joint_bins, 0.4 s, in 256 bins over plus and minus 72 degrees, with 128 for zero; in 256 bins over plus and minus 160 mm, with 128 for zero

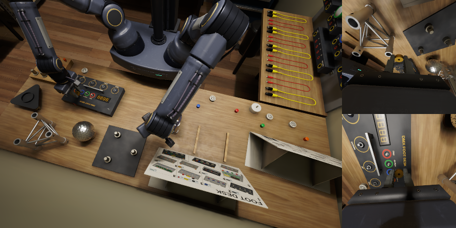R joints 36 34 15 116 -53 34 -65, 375 -337 93, 0 0 -100, 100 -7 0, 24. L joints 0 45 6 87 -3 63 64, 476 102 193, -25 -34 -91, 81 -59 0, 24. Torso joints 579. Base. Camera 688 239 858, -39 -7 -92, -26 97 3

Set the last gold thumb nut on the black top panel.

134 126 131 124 132 131 119 0 125 129 128 130 129 125 131 1 128 128 128 128
